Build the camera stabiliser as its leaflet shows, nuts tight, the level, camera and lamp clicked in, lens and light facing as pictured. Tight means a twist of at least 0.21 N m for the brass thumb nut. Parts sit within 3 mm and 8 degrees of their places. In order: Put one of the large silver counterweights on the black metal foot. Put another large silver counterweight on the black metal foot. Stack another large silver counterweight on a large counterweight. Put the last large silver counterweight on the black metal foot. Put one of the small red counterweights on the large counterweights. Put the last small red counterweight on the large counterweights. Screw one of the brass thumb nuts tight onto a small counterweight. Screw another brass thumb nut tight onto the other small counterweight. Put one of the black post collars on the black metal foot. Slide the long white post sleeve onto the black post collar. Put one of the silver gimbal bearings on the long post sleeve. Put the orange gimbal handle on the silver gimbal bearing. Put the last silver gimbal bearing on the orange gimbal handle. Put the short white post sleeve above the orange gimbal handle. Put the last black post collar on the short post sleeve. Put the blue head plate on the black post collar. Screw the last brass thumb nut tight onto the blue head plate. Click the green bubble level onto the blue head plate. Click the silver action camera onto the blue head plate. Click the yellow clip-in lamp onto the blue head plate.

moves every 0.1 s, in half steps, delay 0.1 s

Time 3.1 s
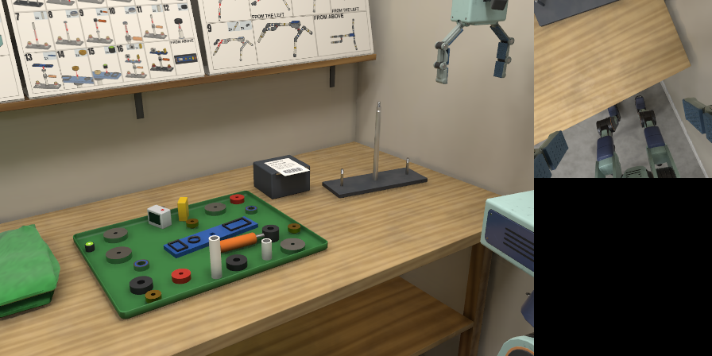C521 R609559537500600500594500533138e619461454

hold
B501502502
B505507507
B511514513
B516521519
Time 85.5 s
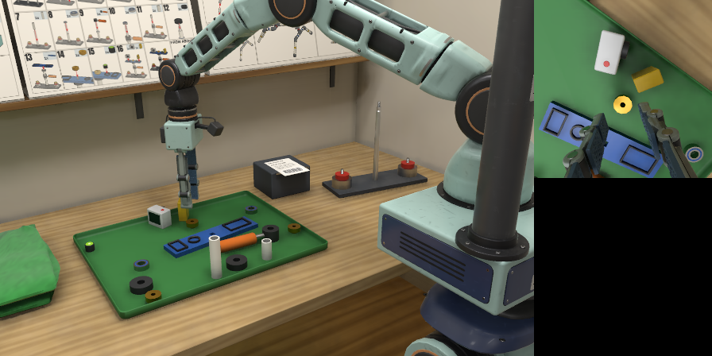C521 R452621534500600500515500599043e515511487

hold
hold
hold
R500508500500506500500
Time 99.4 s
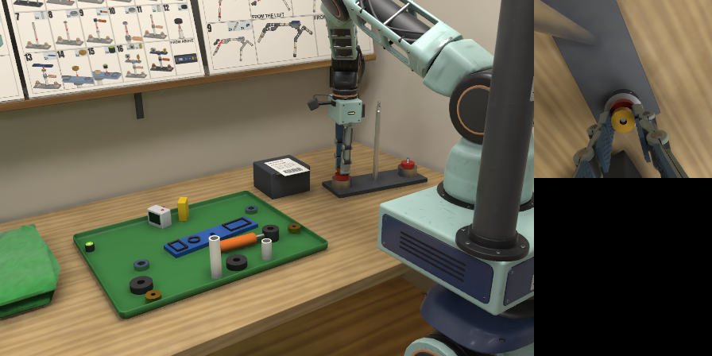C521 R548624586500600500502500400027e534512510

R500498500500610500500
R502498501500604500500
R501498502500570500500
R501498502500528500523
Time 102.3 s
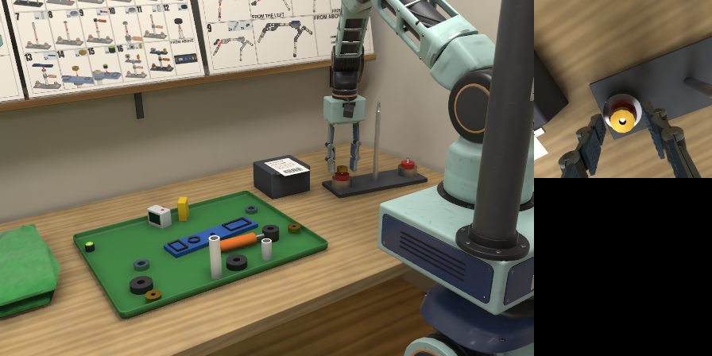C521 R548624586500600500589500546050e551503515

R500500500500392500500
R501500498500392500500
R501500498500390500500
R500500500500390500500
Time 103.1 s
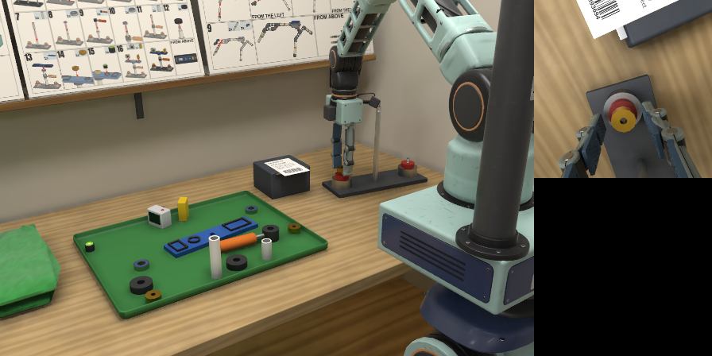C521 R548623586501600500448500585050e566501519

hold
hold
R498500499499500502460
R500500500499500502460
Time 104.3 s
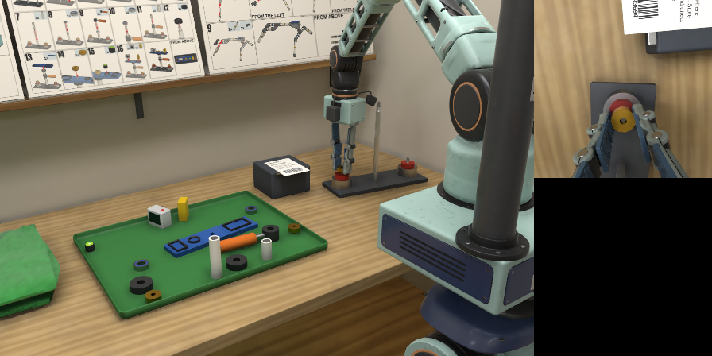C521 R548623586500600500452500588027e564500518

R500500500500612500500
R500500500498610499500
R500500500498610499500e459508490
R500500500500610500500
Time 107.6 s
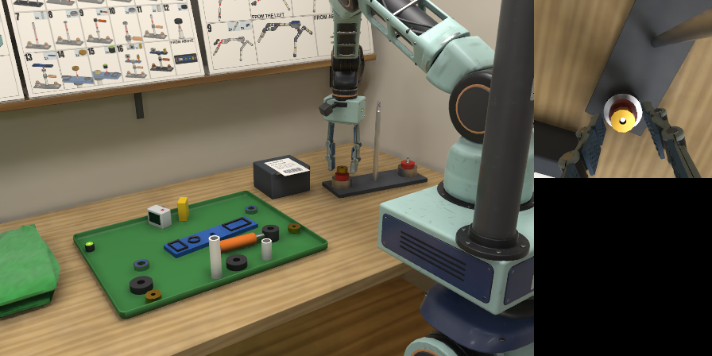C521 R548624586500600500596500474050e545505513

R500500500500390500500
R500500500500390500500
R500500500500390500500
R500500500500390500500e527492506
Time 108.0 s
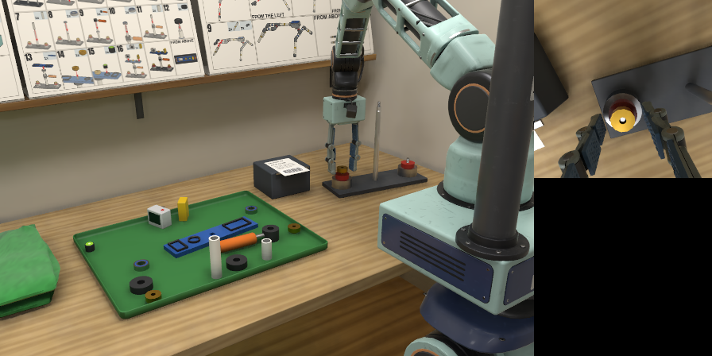C521 R548623587500600500584500554050e553502515

R499500498500392500500
R499500498500390500500
R500498500500388500500
R500500500500388500500
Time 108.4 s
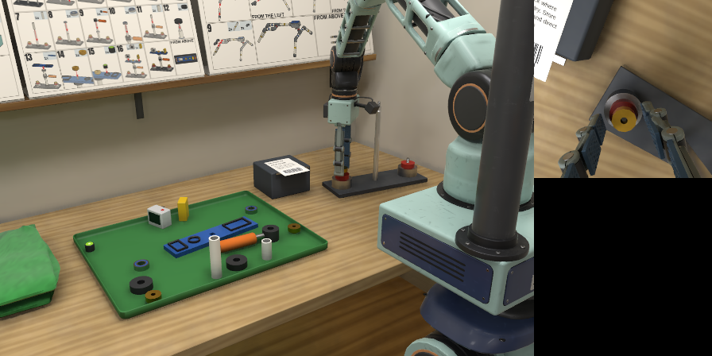C521 R548624586500600500517500599050e560501517

R498500499500390500500
R500500500500388500500
R500500500500396500500e529500508
R500500500500436500500
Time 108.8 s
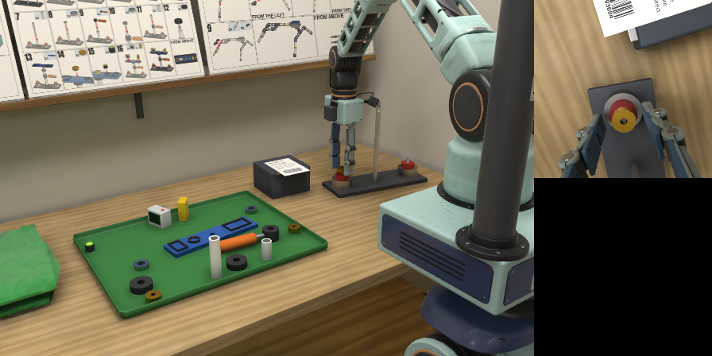C521 R548623586500600500438500579050e567500519

hold
hold
R501500498499502502460
R500500500500500500460
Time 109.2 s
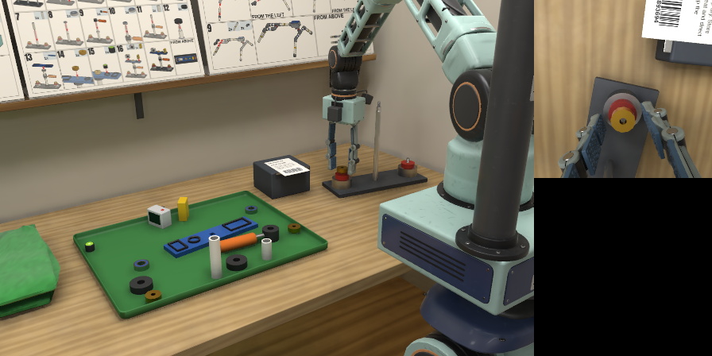C521 R548623586500600500425500566050e568500519

R502500501500500500460
R500500500500500500460
R500500500500500500470
hold
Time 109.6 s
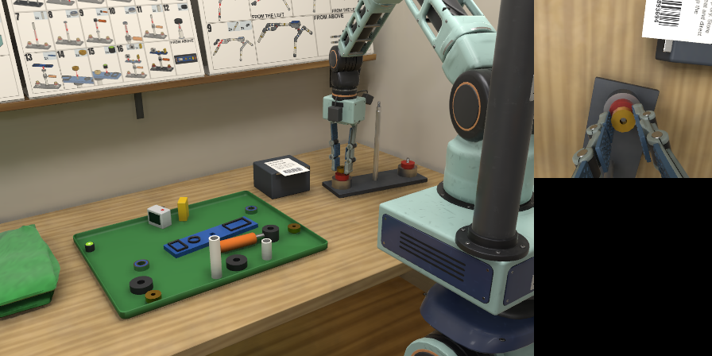C521 R548623586500600500425500566027e568500519

R500500500500508500500
R500500500500548500500
R500500500500588500500
R500500500500608500500
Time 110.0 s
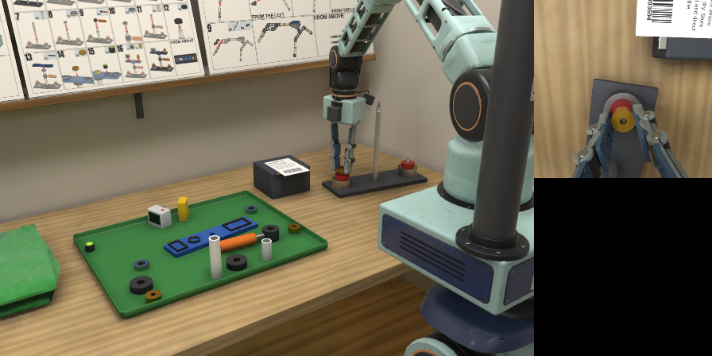C521 R548623586500600500443500582027e565500518

R500500500500610500500
R502500501500612500500e460504488
R502500501500610500500
R502500501498610499500
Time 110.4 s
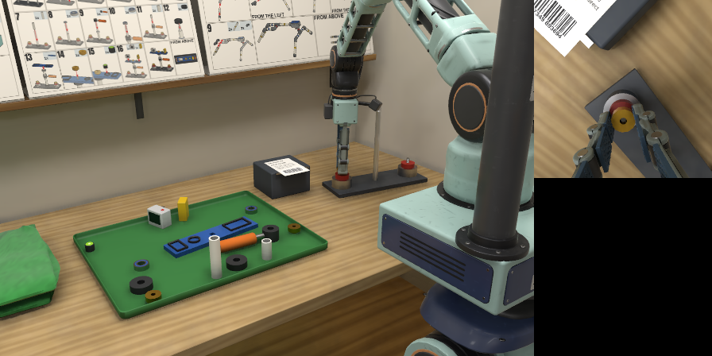C521 R548623586500600500523500597027e557501516

R502500501498610499500
R502500499498610499500
R502500499500612500500
R502500499500612500500
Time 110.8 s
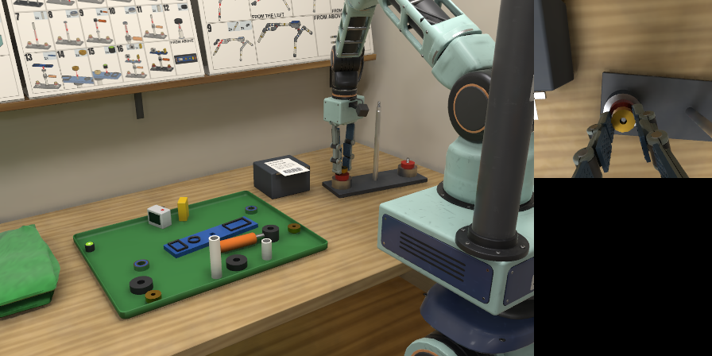C521 R548623587500600500587500549027e550503514

R502500499500612500500
R502500499500610500500e465518492
R502500499499612502500
R502500499499610502500
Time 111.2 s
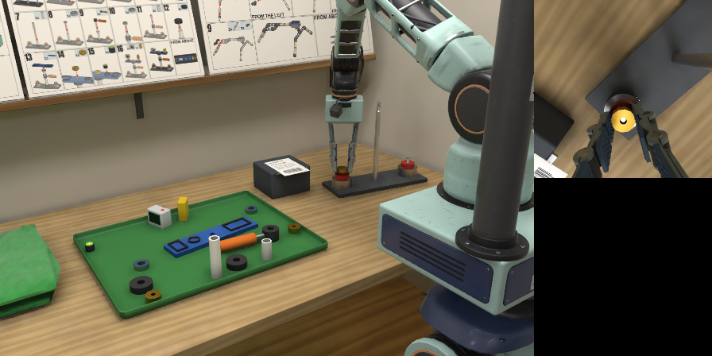C521 R548624587500600500595500467027e543506512

R501500498500610500500
R501500498500610500500
R501500498500610500500e467522490
R501498498500610500500
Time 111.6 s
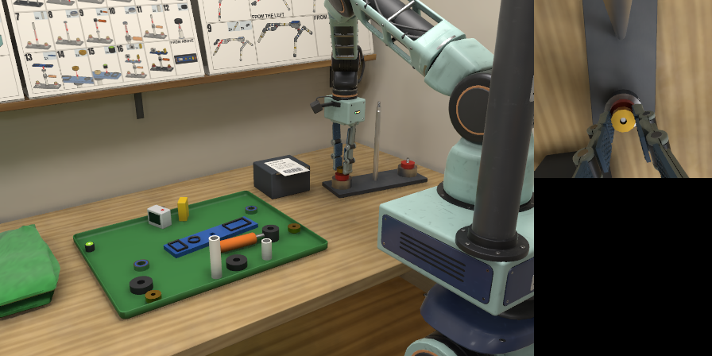C521 R548624586500600500539500408027e537510511

R500498500500610500500
R500498500500610500500
R500498500500602500500
R500498500500568500500
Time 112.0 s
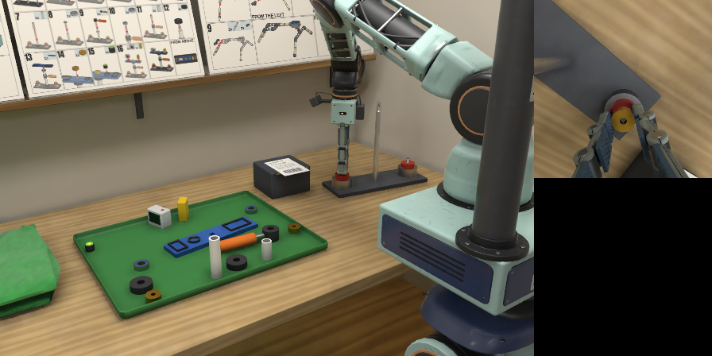C521 R548624586500600500459500409027e532514509

R500498500500530500523
hold
R500498500500502500500
hold
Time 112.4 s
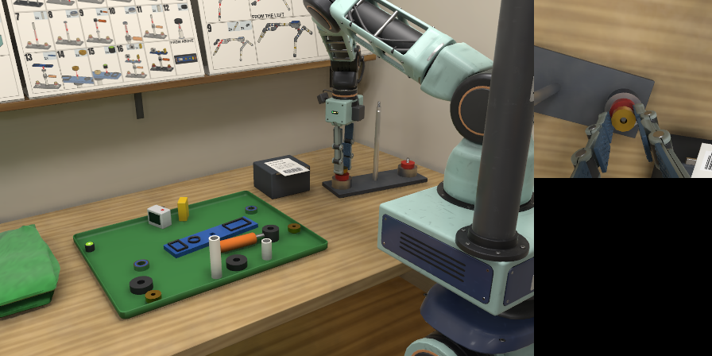C521 R548623586500600500439500420041e531515509

hold
hold
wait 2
R500500500500482500500e499502502
R500500500500462500500
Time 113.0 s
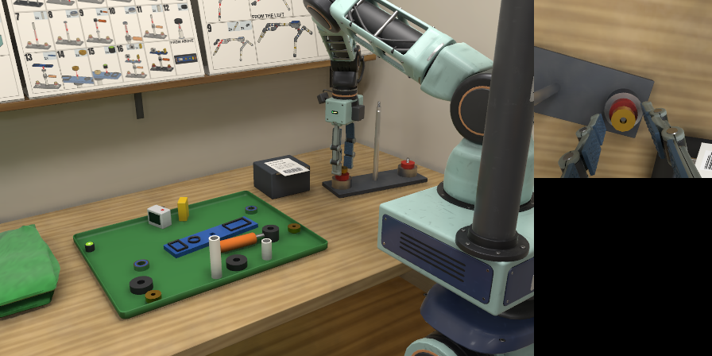C521 R548623586500600500441500419050e531515509

R500500500500432500500
R502500501500406500500
R500500500500394500500
R500500500500392500500e521484506
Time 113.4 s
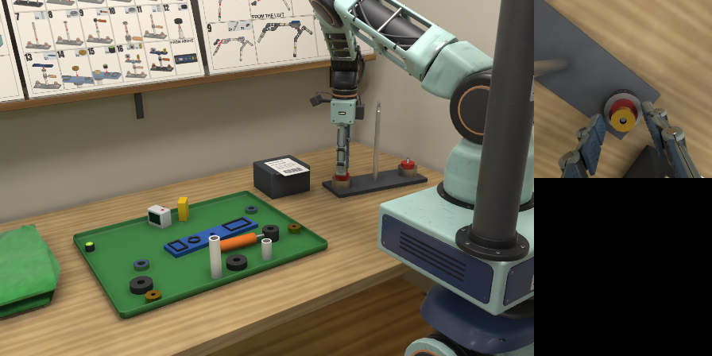C521 R548623586500600500494500400050e535511510

R500500500500390500500
R499500502500390500500
R500498500500392500500
R500500500500392500500
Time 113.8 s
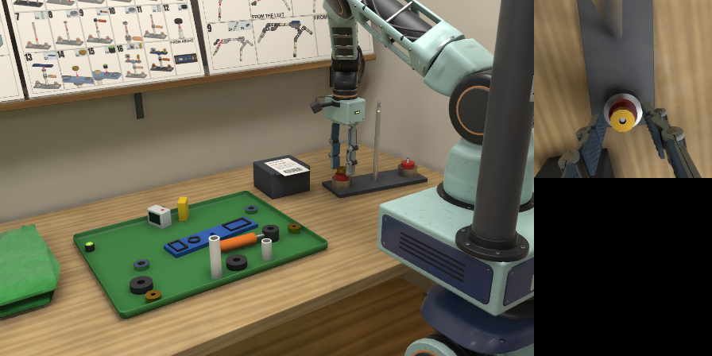C521 R548623586500600500570500428050e541507512

R500500500500392500500
R499500502500392500500
R498500499500390500500e525488507
R498500499500390500500
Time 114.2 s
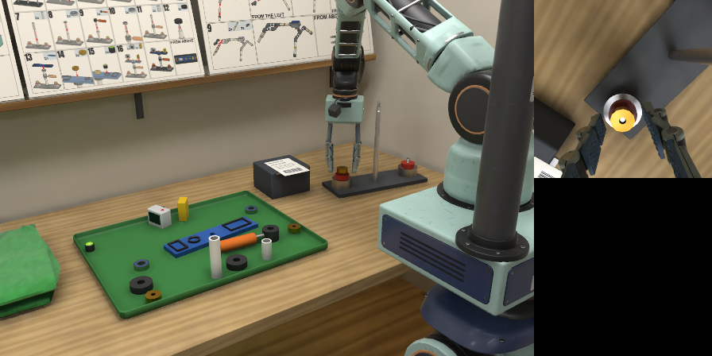C521 R548623587500600500600500502050e548504514

R501500498500392500500
R502500501500392500500
R500500500500392500500
R498500499500392500500
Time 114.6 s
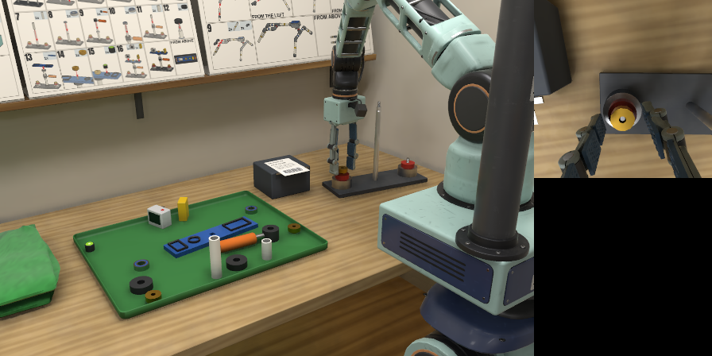C521 R548624586500600500566500575050e555502516

R498500499500390500500
R500500500500390500500
R500500500500390500500e529494506
R501500498500392500500
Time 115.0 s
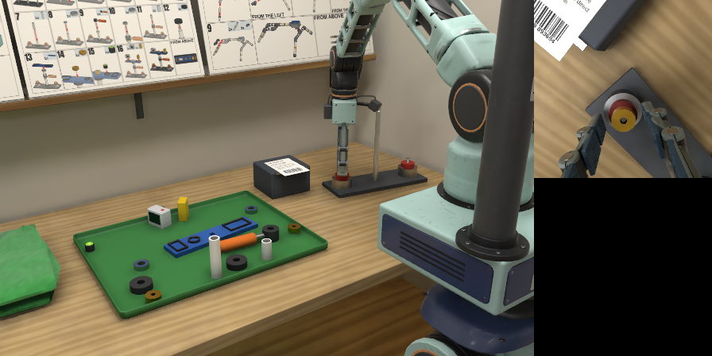C521 R548624586500600500489500599050e562501518

R499500498500392500500
R500500500499398502500
R500500500499436502500
R500500500500478500500
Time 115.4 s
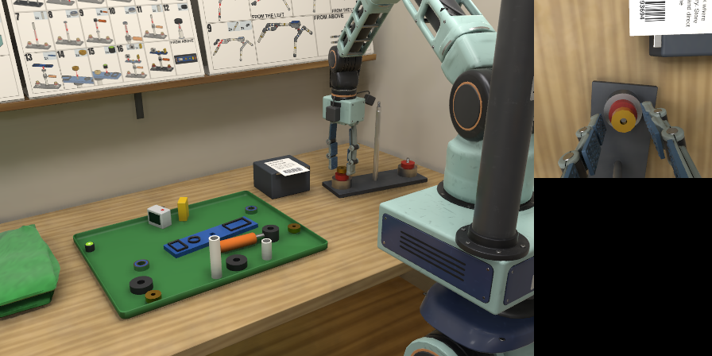C521 R548623586500600500423500564050e568501520

hold
R500500500500500500460
R500500500500502500460
R500500500500502500460
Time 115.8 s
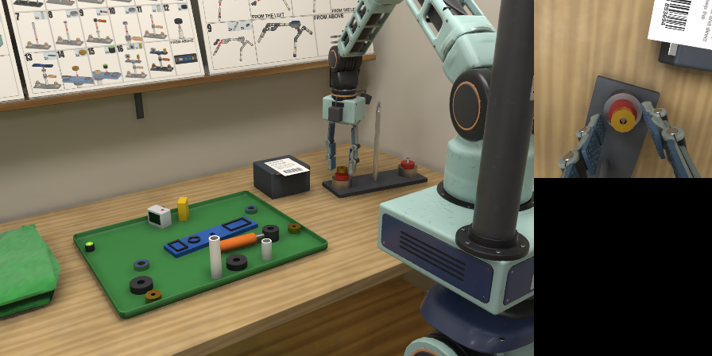C521 R548623586500600500421500561049e568501519

R500500500500500500460
R500500500500500500467
R500500500
R500500500500508500500
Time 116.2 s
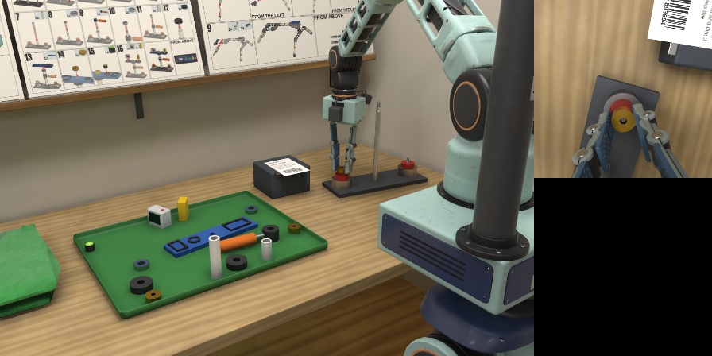C521 R548623586500600500421500561027e568501519

R500500500500546500500
R500500500500588500500
R500500500500606500500e462500489
R500500500500610500500
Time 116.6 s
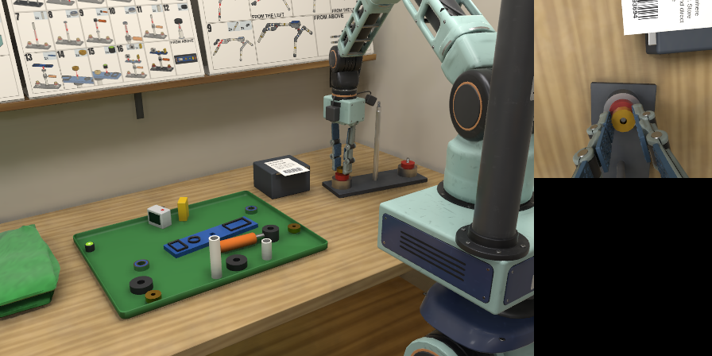C521 R548623586500600500455500589027e563501518

R502500501500610500500
R502500501500610500500
R502500501500612500500
R502500499498612499500
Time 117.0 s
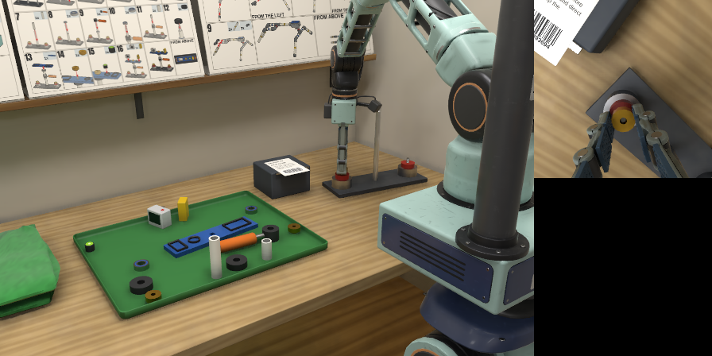C521 R548623587500600500537500593027e556501516

R502500499498610499500
R502500499498610499500e462514489
R502500499498610499500
R502500499498612499500
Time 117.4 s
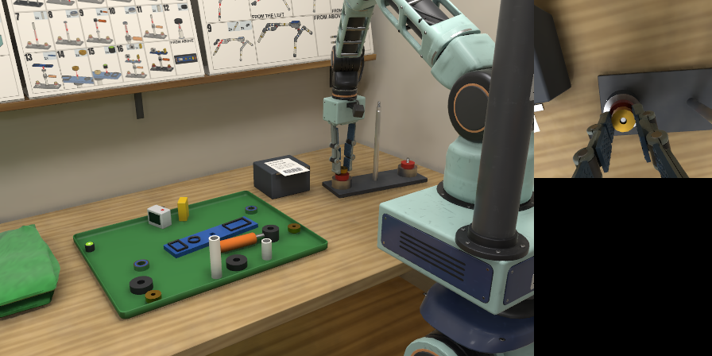C521 R548624587500600500594500535027e548504514

R502500499498610499500
R502500499500610500500
R501498498500610500500
R501498498500610500500
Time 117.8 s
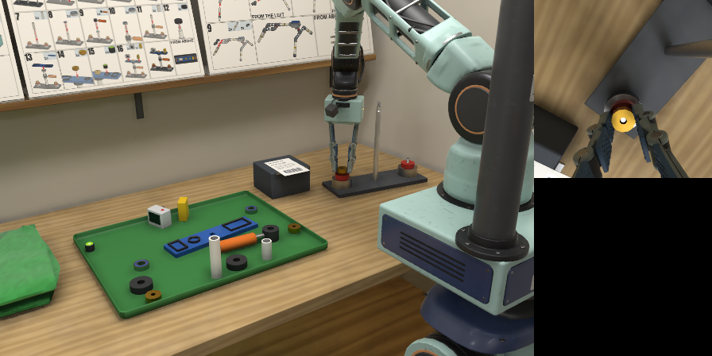C521 R548624587500600500589500454027e542507512

R501498498500612500500e465520490
R501498498500604500500
R501498498500566500500
R500498500500530500523
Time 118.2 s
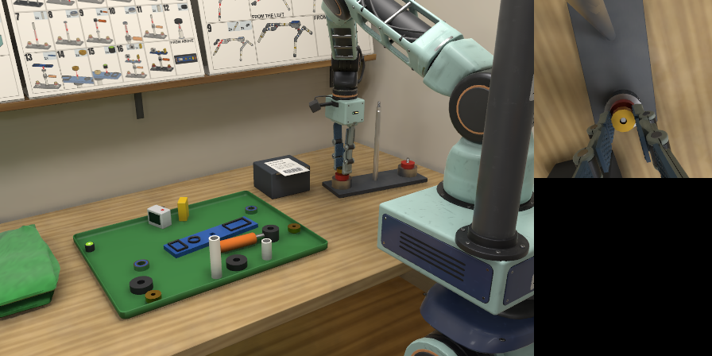C521 R548624586500600500531500405027e536510510

hold
hold
hold
hold
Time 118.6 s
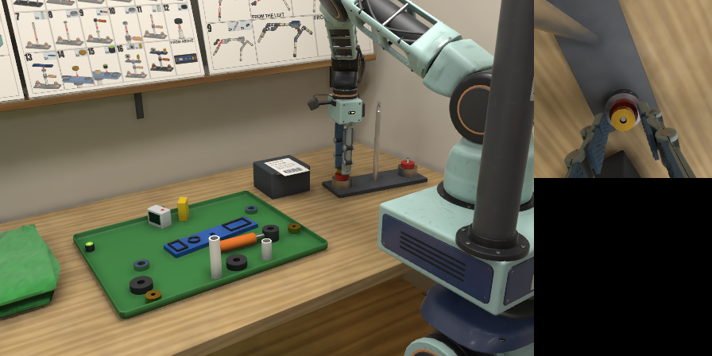C521 R548623586500600500525500403050e536510510

hold
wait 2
R500500500500484500500
R500500500500462500500
R500500500500432500500
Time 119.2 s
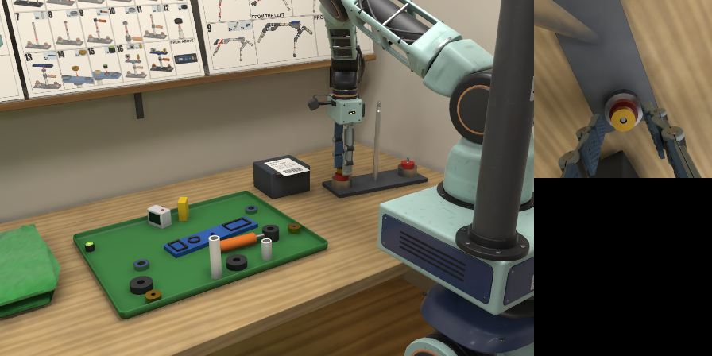C521 R548623586500600500533500406050e537510511

R500500500500404500500
R500500500500390500500e525484507
R500500500500390500500
R498500499500390500500
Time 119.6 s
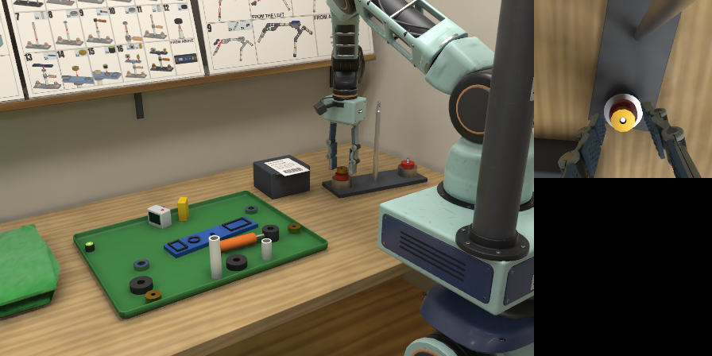C521 R548624586500600500587500451050e543506512

R500500500500390500500
R500498500500388500500
R500498500500388500500
R500500500500392500500
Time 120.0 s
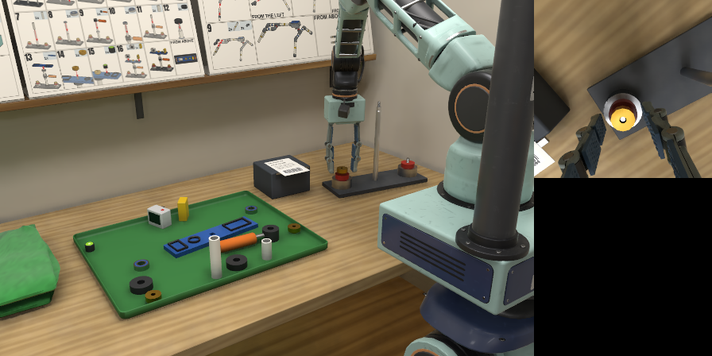C521 R548623586500600500595500532050e550503515

R500500500500390500500e527492508
R498500499500388500500
R498500499500390500500
R500500500500390500500
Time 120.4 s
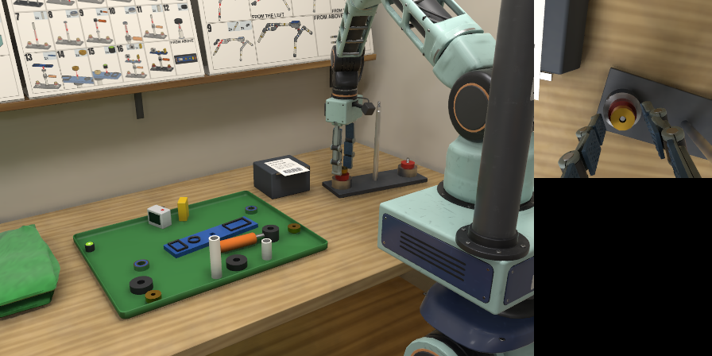C521 R548623586500600500539500592050e557501516

R500500500500392500500
R501500498500388500500
R501500498500390500500
R500500500500390500500e529498506
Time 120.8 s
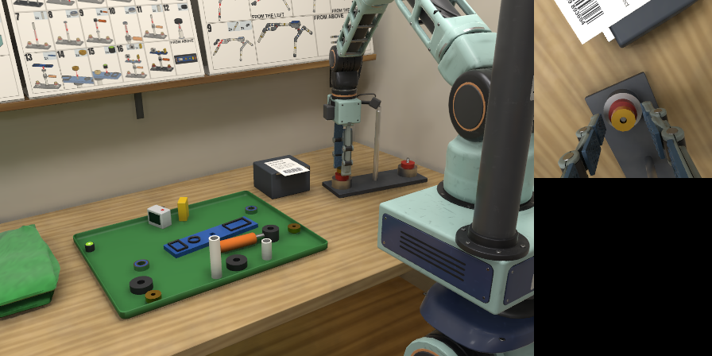C521 R548623586500600500458500591050e565500518

R500500500500398500500
R500500500499436502500
R501502498499478502500
hold
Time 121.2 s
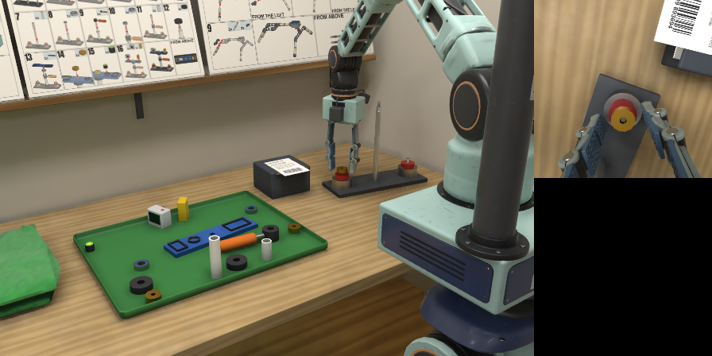C521 R548623586500600500414500552050e569501520

R498500499500500500460
R499498502500500500460
R500500500500502500460
R500500500500502500460
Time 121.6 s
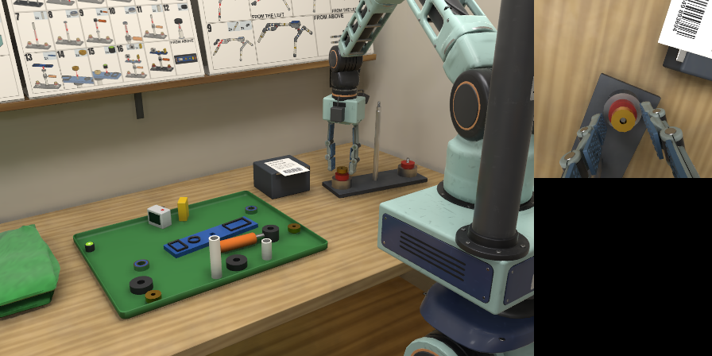C521 R548623586500600500414500552038e569501520

R500500500500500500469
hold
R500500500500506500500
R500500500500542500500
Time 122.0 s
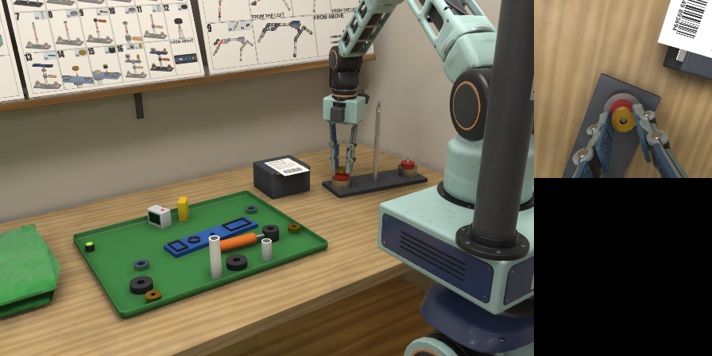C521 R548623586500600500415500552027e569501520

R500500500500582500500
R500500500500600500500
R502500501500602500500
R502500501500602500500
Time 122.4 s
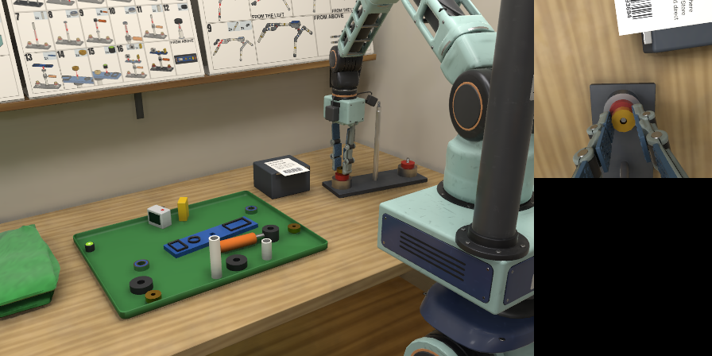C521 R548623586500600500459500591027e563500518

R502500501500600500500e462504489
R502500501501602498500
R502500501499602498500
R502500499498602499500
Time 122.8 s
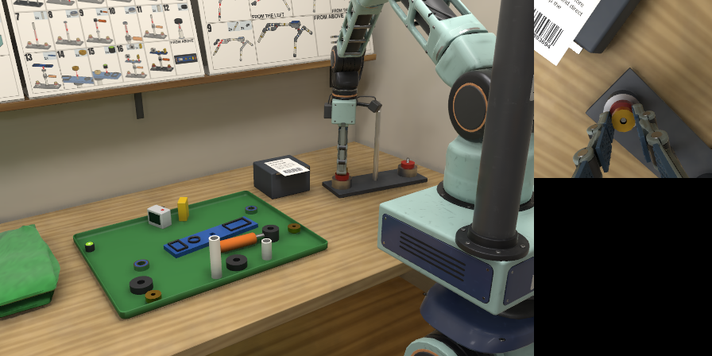C521 R548624587500600500534500594027e556502516

R502500499498600499500
R502500499498602499500
R502498499498602499500
R502498499498600499500
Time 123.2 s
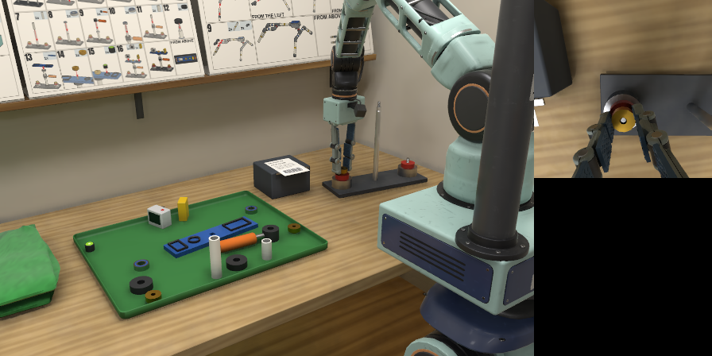C521 R548624587500600500590500544027e549503514

R502498499500602500500
R503498497500602500500e465516490
R501498498500600500500
R501498498500602500500
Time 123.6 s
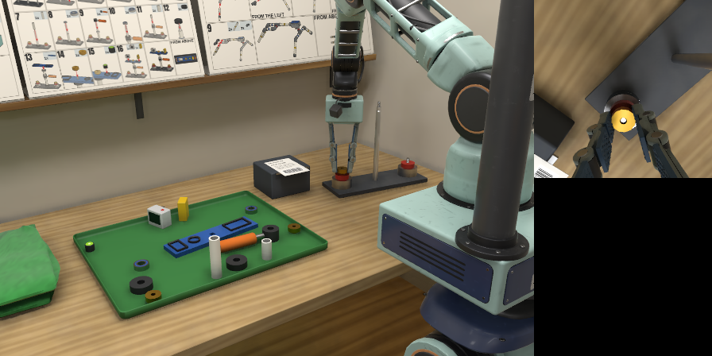C521 R548624587500600500595500469027e543507512

R501498498500602500500
R501498498500600500500
R501498498500602500500
R501498498500602500500
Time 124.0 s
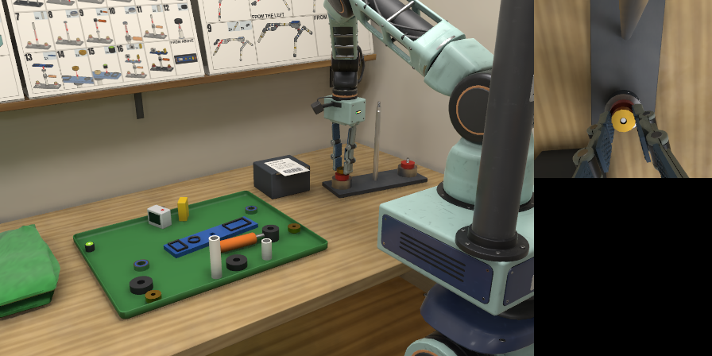C521 R548624586500600500547500412027e537510511

R501498498500602500500e473520492
R500498500500602500500
R498498499500596500500
R500498500500560500500
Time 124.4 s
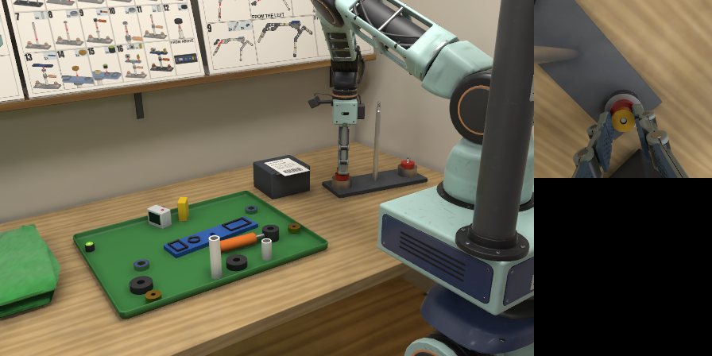C521 R548624586500600500473500404027e532514509

R500498500500524500500
hold
hold
hold
